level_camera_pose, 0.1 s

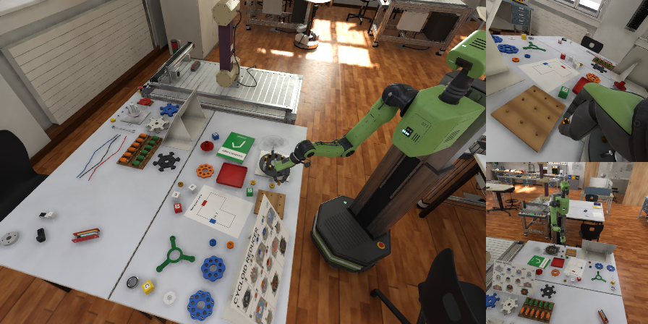R 223 975 760, -1 98 -21, -100 0 6, 3, tips 15 34 124, 16 60 125, 7 44 65, -10 42 57. Base. Camera 1789, 2 74 67, 100 -3 0
R556744440499598479400500506003t500500500i500500500m500500500r500500500 B500500500

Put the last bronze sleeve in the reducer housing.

R556742453496598479402500521000t501511497i502489497m500501498r500501499
